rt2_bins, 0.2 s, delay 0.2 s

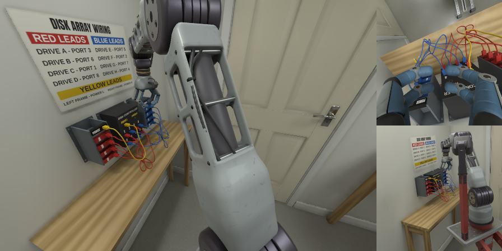R 889 -122 1154, 6 1 -100, -17 99 0, 20, tips 18 -18 131, 18 18 131, -18 18 131, -18 -18 130. Base. Camera 276 132 1414, 65 -56 -51, -65 -76 0

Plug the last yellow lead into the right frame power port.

0 128 128 128 128 128 128 214 128 128 128 128 128 128 128 128 128 128 128 128 160 151 105
